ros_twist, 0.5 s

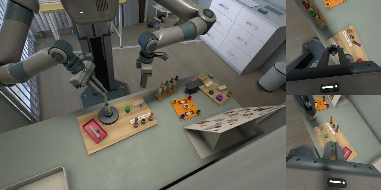R 517 -75 234, 30 45 -84, 83 -55 0, 15. L 493 148 204, 1 0 -100, 95 -33 1, 31. Base. Camera 992 -122 847, -53 29 -80, 39 92 8

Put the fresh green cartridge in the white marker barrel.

right_twist: {linear: {x: -0.001, y: 0.000, z: -0.015}, angular: {x: 0.00, y: 0.00, z: 0.00}}
right_gripper: {position: 0.011}
left_twist: {linear: {x: 0.000, y: 0.000, z: 0.000}, angular: {x: 0.00, y: 0.00, z: 0.00}}
left_gripper: {position: 0.000}
cmd_vel: {linear: {x: 0.000, y: 0.000}, angular: {z: 0.000}}
